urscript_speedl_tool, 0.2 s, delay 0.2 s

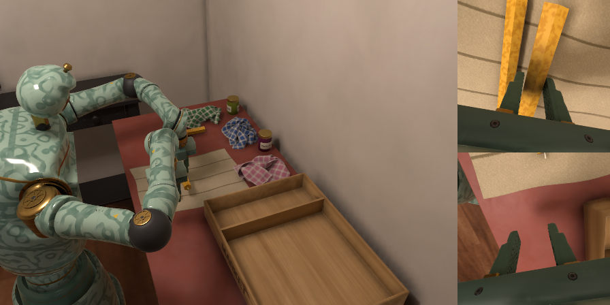R -184 800 832, 1 100 0, 93 -1 36, 40. L -176 851 1033, 0 100 0, 94 0 35, 28. Base. Camera 906, 0 60 80, 100 1 0

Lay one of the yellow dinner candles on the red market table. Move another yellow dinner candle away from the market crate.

speedl(in_tool([0.000, 0.000, 0.000, 0.00, 0.00, 0.00]), a=5) # right
rq_move(163) # right
speedl(in_tool([0.003, 0.004, 0.070, -0.02, -0.04, -0.09]), a=5) # left
rq_move(199) # left
set_base([0.000, 0.000, 0.00])
